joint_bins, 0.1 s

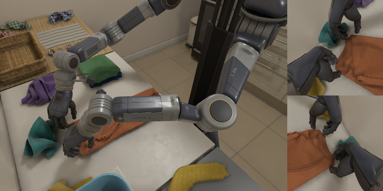R joints 15 63 -59 53 55 -62 -9, 659 -70 825, -5 -4 -100, 80 59 -7, 27, tips 15 26 124, 21 67 125, 4 68 125, -13 68 121, -28 70 109. L joints 16 67 -70 52 63 -58 -5, 658 62 826, -6 4 -100, -81 59 7, 27, tips 15 -26 124, 21 -68 126, 4 -68 126, -13 -68 122, -28 -70 109. Torso joints 529. Base. Camera 673 458 1415, -40 -58 -71, -82 57 0

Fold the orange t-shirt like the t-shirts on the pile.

128 126 128 127 127 130 128 71 128 128 128 128 128 128 128 128 128 128 128 128 128 128 128 128 127 128 127 127 130 128 71 128 128 128 128 128 128 128 128 128 128 128 128 128 128 128 128 128 128 128
